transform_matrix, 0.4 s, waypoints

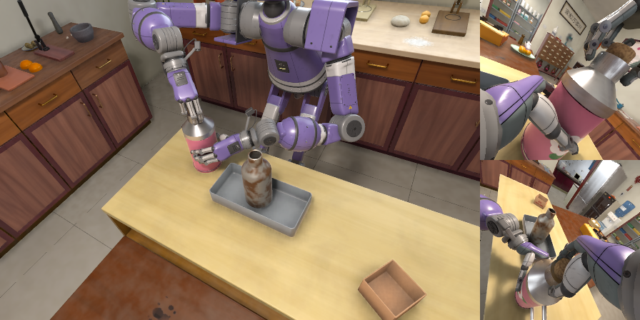R 486 -83 225, 0 -1 -100, 64 77 -1, 56, tips 15 11 124, 23 82 125, 6 82 125, -10 40 66. L 493 -73 96, 1 -94 -34, -100 2 -8, 94, tips 16 14 122, 22 -95 126, 5 -94 126, -11 -91 122. Base. Camera 1003 462 786, -54 -41 -73, -52 85 -10
right matrix: -0.765 0.644 -0.003 0.486 0.644 0.765 -0.008 -0.083 -0.003 -0.008 -1.000 0.225; gripper: 0.056; thumb: 0.015 0.011 0.124; index: 0.023 0.082 0.125; middle: 0.006 0.082 0.125; ring: -0.010 0.040 0.066
left matrix: -0.078 -0.997 0.011 0.493 -0.341 0.016 -0.940 -0.073 0.937 -0.078 -0.342 0.096; gripper: 0.094; thumb: 0.016 0.014 0.122; index: 0.022 -0.095 0.126; middle: 0.005 -0.094 0.126; ring: -0.011 -0.091 0.122
base: 0.000 0.000 0.000

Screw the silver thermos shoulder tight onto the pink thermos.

right matrix: -0.994 -0.112 0.001 0.487 -0.112 0.994 -0.008 -0.083 0.000 -0.008 -1.000 0.225; gripper: 0.055; thumb: 0.015 0.012 0.124
left matrix: -0.079 -0.997 0.010 0.493 -0.343 0.018 -0.939 -0.074 0.936 -0.078 -0.343 0.093; gripper: 0.078; thumb: 0.011 -0.017 0.125; index: 0.021 -0.065 0.126; middle: 0.004 -0.080 0.125; ring: -0.011 -0.085 0.123
